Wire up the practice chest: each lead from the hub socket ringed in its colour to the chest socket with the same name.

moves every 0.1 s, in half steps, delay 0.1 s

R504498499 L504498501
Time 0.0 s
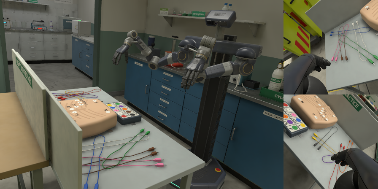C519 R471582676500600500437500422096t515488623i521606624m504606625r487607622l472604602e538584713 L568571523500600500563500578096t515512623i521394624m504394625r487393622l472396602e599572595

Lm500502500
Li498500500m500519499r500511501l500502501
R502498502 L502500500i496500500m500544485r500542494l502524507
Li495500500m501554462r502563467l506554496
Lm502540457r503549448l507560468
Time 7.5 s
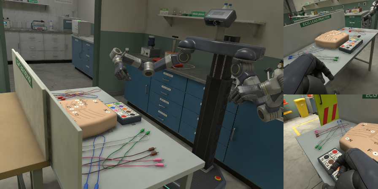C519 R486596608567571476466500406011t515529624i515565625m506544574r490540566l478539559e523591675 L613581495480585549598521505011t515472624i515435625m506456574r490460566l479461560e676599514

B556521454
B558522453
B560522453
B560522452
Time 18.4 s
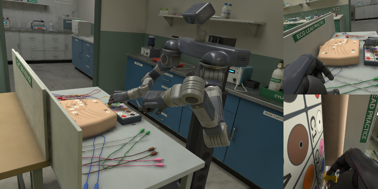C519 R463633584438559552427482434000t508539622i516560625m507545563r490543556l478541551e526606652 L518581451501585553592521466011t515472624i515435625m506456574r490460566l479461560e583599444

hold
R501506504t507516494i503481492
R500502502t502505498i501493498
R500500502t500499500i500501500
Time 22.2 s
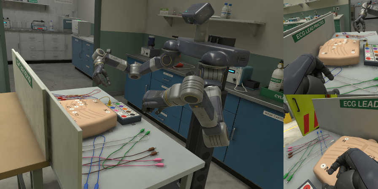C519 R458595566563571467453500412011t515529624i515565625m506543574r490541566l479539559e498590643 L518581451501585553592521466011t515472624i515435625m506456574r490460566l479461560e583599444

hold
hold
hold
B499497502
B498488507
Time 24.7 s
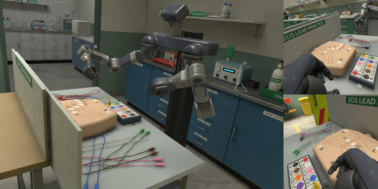C519 R439595597569571485478500402011t515529624i515565625m506543574r490541566l479539559e458590682 L526581502487585552597521491011t515472624i515435625m506456574r490460566l479461560e591599513

R479540498
R467560496
R458578496
R457598496e499510472
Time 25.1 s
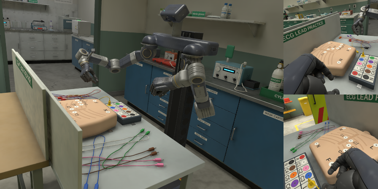C519 R433605597569571485478500402011t515529624i515565625m506543574r490541566l479539559e458593678 L526581503487585552597521491011t515472624i515435625m506456574r490460566l479461560e591599513

R460608495e498510468
R475602495e502514469
R493590495e508518476
R504566497
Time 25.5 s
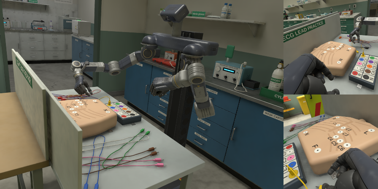C519 R426626596569570485478500402011t515529624i515565625m506543574r490541566l479539559e457595673 L526581503487585552597521491011t515472624i515435625m506456574r490460566l479461560e591599513

R510542498
R508520499
hold
hold
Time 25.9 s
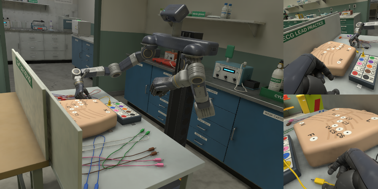C519 R427636595569571485478500402011t515529624i515565625m506543574r490541566l479539559e459598671 L526581503487585552597521491011t515472624i515435625m506456574r490460566l479461560e591599513

hold
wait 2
R500496502
hold
hold
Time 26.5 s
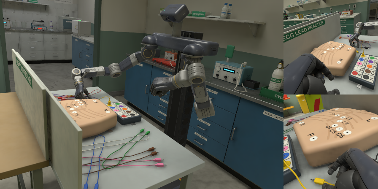C519 R427636595569571485478500402011t515529624i515565625m506543574r490541566l479539559e459598671 L526581503487585552597521491011t515472624i515435625m506456574r490460566l479461560e591599513

R502498502
hold
R504500501
R512508498
R520516496
R524520496498498498500
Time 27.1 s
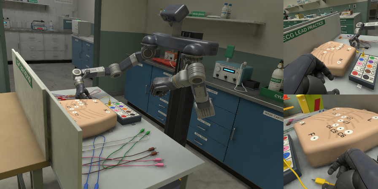C519 R429638594569571485478500402011t515529624i515565625m506543574r490541566l479539559e461599672 L526581503487585552597521491011t515472624i515435625m506456574r490460566l479461560e591599513

R524522496
R520520496
R516516497
hold
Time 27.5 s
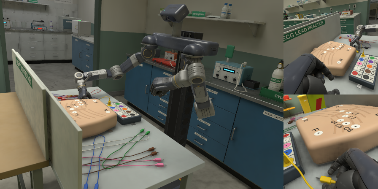C519 R433642593570570484479499402011t515529624i515565625m506543574r490541566l479539559e463603672 L526581503487585552597521491011t515472624i515435625m506456574r490460566l479461560e591599513

hold
Rt499504500i500496500
Rt499505500
Rt499505500i500495500
Rt499505500i500495500
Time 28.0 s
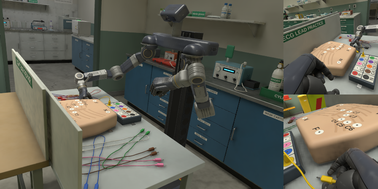C519 R433642593570570485479500402007t516531625i515563625m506543574r490541566l479539559e463603672 L526581503487585552597521491011t515472624i515435625m506456574r490460566l479461560e591599513

Rt499505500i500495500
Rt499502500i500498500
Rt500510497i502491497m500500499r500500499l500500499
Rt501519493i503482493m500500497r500500497l500500497
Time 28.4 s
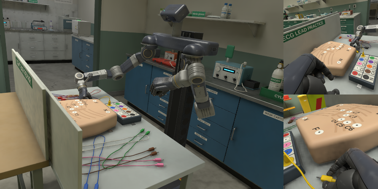C519 R433642593570570485479500402002t516534625i516559626m506543574r490541566l479539559e463603672 L526581503487585552597521491011t515472624i515435625m506456574r490460566l479461560e591599513

R502500502t500515494i502486494
Rt500511496i502490496m500500497r500500497l501500497
Rm500500497r500500497
Rm500500497l501501498
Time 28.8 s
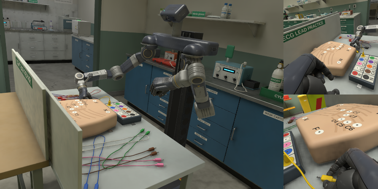C519 R433642593570570485479500402000t516536624i516559625m506543570r490540562l479540555e463603672 L526581503487585552597521491011t515472624i515435625m506456574r490460566l479461560e591599513

Rm500500497r500500497l500500498
hold
Rm500500497r500501497l500500498
R502500502
Rm500500497
R500502502m500500497r499501499l500501499
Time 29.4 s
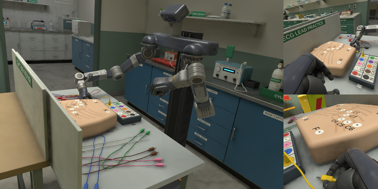C519 R433643593570570484479499402000t516536624i516559625m506544566r491541557l479540552e463603672 L526581503487585552597521491011t515472624i515435625m506456574r490460566l479461560e591599513

hold
R502500502t500511496i501488496m500501498r499501499
Rt501514495i502485495r500501499l500501499
R498492509t501513495i502486495
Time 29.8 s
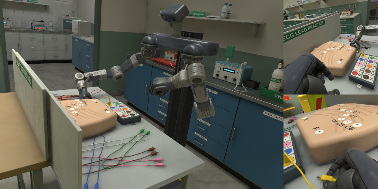C519 R433643593570570484479499402001t516536624i516559625m506544563r490542557l478541551e463603672 L526581503487585552597521491011t515472624i515435625m506456574r490460566l479461560e591599513

R489474518t500511496i502488495r500501499
R481452530t500510497i501489496
R474432544500500502500e482468524
R467418553502500512500t501511497i502490497e483462538
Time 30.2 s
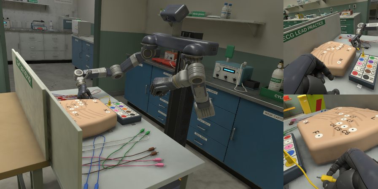C519 R429633599569571485479500402001t516535624i516558625m506545562r490543556l478542551e461599676 L526581503487585552597521491011t515472624i515435625m506456574r490460566l479461560e591599513

R464406558505502528500e487460549
R465404553509502539500t501513495i502487495e492458552
R465402543511502547500t501515495i502484494e490452547
R463410517512504555500t502518494i503482493e483448530
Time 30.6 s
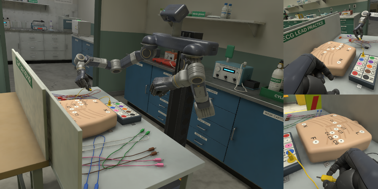C519 R420614611547588489477500403001t516536624i516558625m506545562r490543556l478542551e459590687 L526581503487585552597521491011t515472624i515435625m506456574r490460566l479461560e591599513

R460420481513504559500t502520492i504480491e477446508
R459434447515504558500t502518493i503482493e468446484
R461448422514504554500t501510496i500489496e464448462
R464462405511504549500t502511497i500488496e463450446
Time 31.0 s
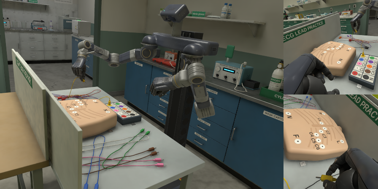C519 R409599601506600499474500403001t516536624i516558625m506545562r490543556l478542551e453578685 L526581503487585552597521491011t515472624i515435625m506456574r490460566l479461560e591599513

R466474394510502545500t502514495i503486495
R467482390510502543500t502517494i503483494
R468488386510504541500t502519493i503481492
R468498386512504543500t502521492i503479491
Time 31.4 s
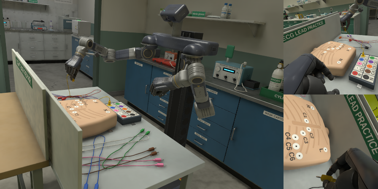C519 R400595578474596507472500404001t516536624i516558625m506545562r490543556l478542551e447569668 L526581503487585552597521491011t515472624i515435625m506456574r490460566l479461560e591599513

R469506388512504544500t503524490i504477489e493468398
R471520391512504544500
R473536399513504546500
R478552415512502541500t502524490
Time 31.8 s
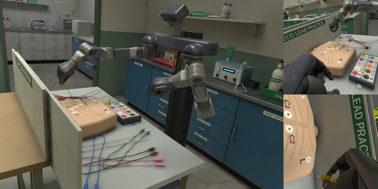C519 R393597557448584517470500405000t517536624i516558625m506545562r490543556l478542551e446564651 L526581502487585552597521491011t515472624i515435625m506456574r490460566l479461560e591599513

R485566440508502531500
R489568465504502520500
R493560487501500508500
R498540498t501521492i504481492
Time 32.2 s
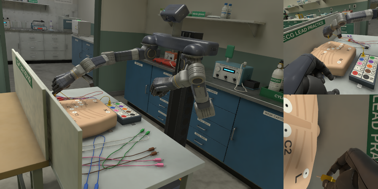C519 R389609544433571522469499405000t517536624i516558625m506545562r490543556l478542551e450568635 L526581502487585552597521491011t515472624i515435625m506456574r490460566l479461560e591599513

Rt500513496i502488496m500501500
R501504504t500510497i501490497
hold
hold
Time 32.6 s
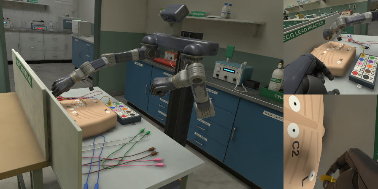C519 R389613544433571522469499405002t516535624i517558625m506545562r490543556l478542551e451571634 L526581502487585552597521491011t515472624i515435625m506456574r490460566l479461560e591599513

hold
hold
R501498506
hold
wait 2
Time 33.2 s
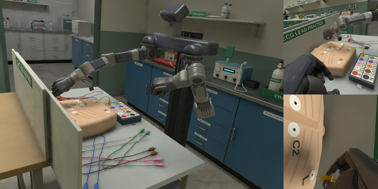C519 R389613544433571522469499405002t516535624i517558625m506545562r490543556l478542551e451571634 L526581502487585552597521491011t515472624i515435625m506456574r490460566l479461560e591599513

R502504502495500507500
R502510502492500514500e499508506
R502512502494500509500
R502512502t502511496i500489496
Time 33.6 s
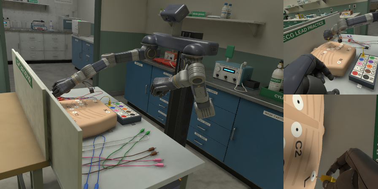C519 R389614544429567519469494405002t516535624i517558625m506545562r490543556l478542551e451572635 L526581502487585552597521491011t515472624i515435625m506456574r490460566l479461560e591599513

R502512502
R502510502
hold
Rt502513496i502487495
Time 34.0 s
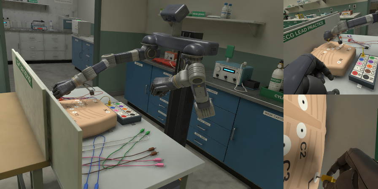C519 R389616544428567519469494405002t516535624i516558625m506545562r490543556l478542551e451573635 L526581502487585552597521491011t515472624i515435625m506456574r490460566l479461560e591599513

R499504504500500500500t503516495i503485494
Rt502511497i502490496
Rt502513496i502488496
R500502502t502518493i502483493
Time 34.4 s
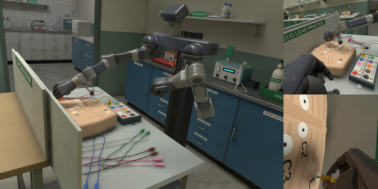C519 R389616544428567519469494405002t517535624i516558625m506545562r490543556l478542551e451573635 L526581502487585552597521491011t515472624i515435625m506456574r490460566l479461560e591599513

R501506504496500501500t503521492i504479491
R503512504494500501500t504524490i505477489
R501516506494500501500t504526489i505474488
R500520508492500501500
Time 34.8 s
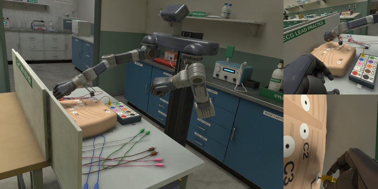C519 R389617544428567517469491405000t515536624i516558625m506546562r490543556l478542551e451575636 L526581502487585552597521491011t515472624i515435625m506456574r490460566l479461560e591599513

R499520506493500503500t505526489
R500522508494500501500t506525489
R500524508494502501500
R498528509494502499500
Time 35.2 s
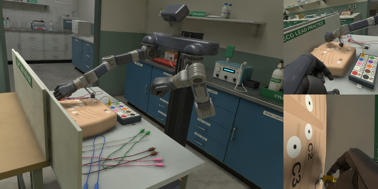C519 R390619544425565513470484406000t513538623i516559625m506546562r490543556l478542551e452578639 L527581503487585552597521491011t515472624i515435625m506456574r490460566l479461560e591599513

R498532509496500499500
R498532509496500499500t506524489
R496528509498502498500
hold
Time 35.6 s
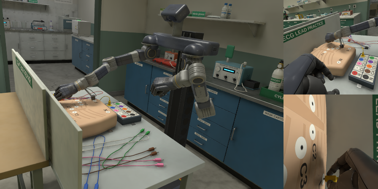C519 R390621544425565510470480407000t507540622i516559625m506546562r490543556l478542551e452580640 L527581503487585552597521491011t515472624i515435625m506456574r490460566l479461560e591599513

hold
hold
R497512507t506511497i503486495
R499502504t500499500i500499500
R498500502t500498500i500501500
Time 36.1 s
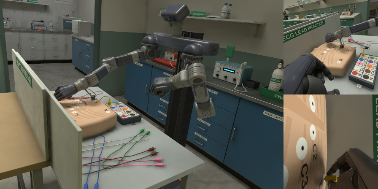C519 R390621544425565510470480407000t506540622i516560626m506546562r490543556l478542551e452580640 L526581502487585552597521491011t515472624i515435625m506456574r490460566l479461560e591599513

R500498502t500498500i499502500
R501494504t501497500i499504500
R501492504502500500500t503495501i499505500m500500502r500499502l500499501
R498484502509500496500t506494502i500503500m500497504r500497503l501497503
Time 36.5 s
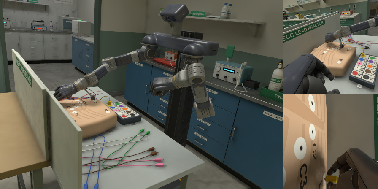C519 R390621544426566511469481407004t506536622i515563626m506546562r490543556l478542551e452580640 L526581502487585552597521491011t515472624i515435625m506456574r490460566l479461560e591599513

R494474499519500494500t506495502m500497506r500498506l500499504
R491468498523500494500t505496501m500499505r500499504l500499503
R495468497523500492500t503498501m500500504l500500505e504460465
R498480500513500495500r500500502e502472477
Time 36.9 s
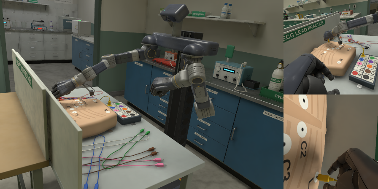C519 R388615544429567522469498405010t513529624i515566626m506543569r490540561l478539556e451572633 L526581502487585552597521491011t515472624i515435625m506456574r490460566l479461560e591599513

R501492504m500500502r500500502l501500504
R501498504500500500500t501500500m500500502r500500502l501500502
Rt501505500i500494500m500501504r500500503
Ri500493500
